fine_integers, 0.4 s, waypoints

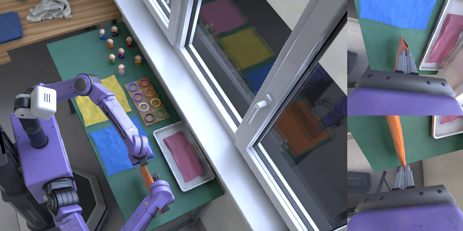R 443 -377 892, 13 1 -99, 99 5 13, 2. L 430 -168 893, 14 1 -99, 99 6 14, 2. Base. Camera 167 -734 2410, 28 42 -86, 92 -38 11
44266,-37748,89219,20968,22168,1552,243,43038,-16779,89331,20897,22095,1580,243,0,0,0

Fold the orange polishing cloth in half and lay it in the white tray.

49330,-33348,91219,19428,20551,4361,84,48102,-12379,91331,19378,20496,4430,183,1,0,0
